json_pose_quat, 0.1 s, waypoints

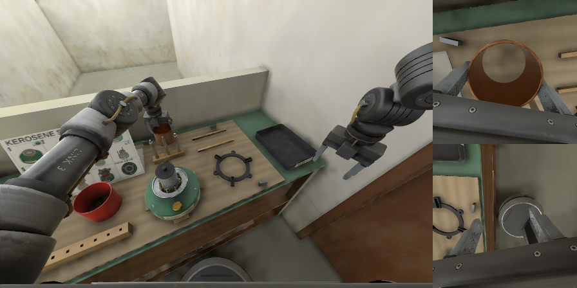R 400 -360 283, 0 0 -100, -77 -64 0, 79. L 747 295 138, 14 1 -99, 5 -100 0, 102. Base. Head 0 45. Camera 132 0 651, 70 0 -71, 0 -100 0
{"right": {"position": [0.400, -0.360, 0.283], "rotation": [0.000, -0.905, 0.426, -0.002], "gripper": 0.079}, "left": {"position": [0.747, 0.295, 0.138], "rotation": [0.001, -0.997, -0.026, -0.069], "gripper": 0.102}, "base": [0.000, 0.000, 0.000], "head": [-0.002, 0.789]}

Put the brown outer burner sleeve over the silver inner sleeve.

{"right": {"position": [0.400, -0.360, 0.284], "rotation": [0.001, -0.905, 0.426, -0.002]}, "left": {"position": [0.746, 0.295, 0.217], "rotation": [0.000, -0.997, -0.032, -0.069], "gripper": 0.095}}
